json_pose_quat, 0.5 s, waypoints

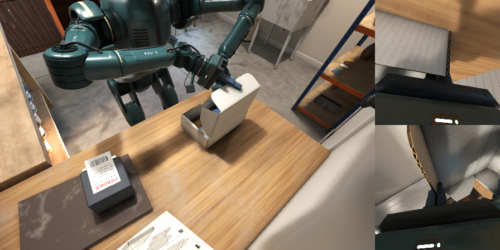R 541 24 232, 82 47 -33, -39 2 -92, 2. L 488 129 28, 56 -2 -83, 3 100 0, 9. Base. Camera 761 -424 610, -43 45 -78, 67 74 5
{"right": {"position": [0.541, 0.024, 0.232], "rotation": [0.527, -0.661, 0.480, -0.235], "gripper": 0.002}, "left": {"position": [0.488, 0.129, 0.028], "rotation": [0.291, 0.016, 0.957, -0.007], "gripper": 0.009}, "base": [0.000, 0.000, 0.000]}

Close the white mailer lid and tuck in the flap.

{"right": {"position": [0.542, 0.024, 0.215], "rotation": [0.603, -0.610, 0.375, -0.352], "gripper": 0.000}, "left": {"position": [0.487, 0.129, 0.024], "rotation": [0.290, 0.016, 0.957, -0.008], "gripper": 0.000}}
